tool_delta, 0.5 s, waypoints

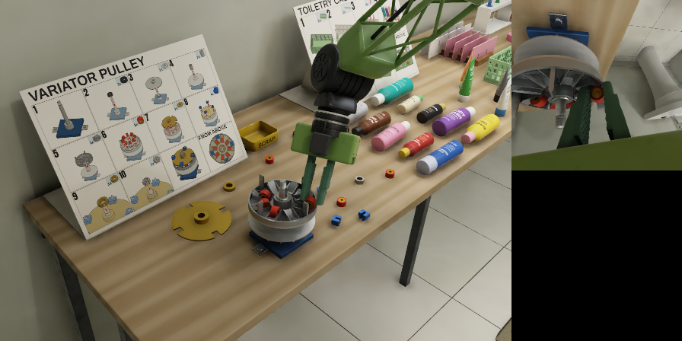R 101 598 739, -22 84 -49, 91 0 -42, 18. Base. Camera 1495, 0 58 82, 100 0 0

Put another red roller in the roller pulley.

R499500498500500500513 B500500500
